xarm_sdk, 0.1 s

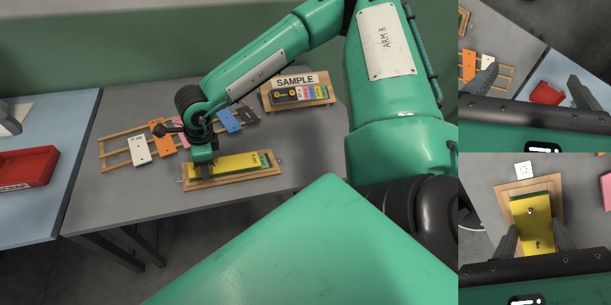R 438 -172 40, -1 0 -100, 93 -38 -1, 54. L 462 152 319, 0 0 -100, 0 100 0, 110. Base. Camera 119 -43 512, 53 -36 -77, -56 -83 0
right.set_servo_cartesian([438.2, -172.3, 40.5, -179.6, 0.1, 67.7])
right.set_gripper_position(417)
left.set_servo_cartesian([461.7, 152.2, 319.1, 179.9, -0.1, -180.0])
left.set_gripper_position(850)
base.move(0.0, 0.0, 0.0)

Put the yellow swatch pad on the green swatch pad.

right.set_servo_cartesian([438.3, -171.9, 38.7, -179.7, 0.1, 67.7])
right.set_gripper_position(342)
left.set_servo_cartesian([461.7, 152.2, 319.1, 179.9, 0.0, -180.0])
base.move(0.1, 0.0, 0.0)
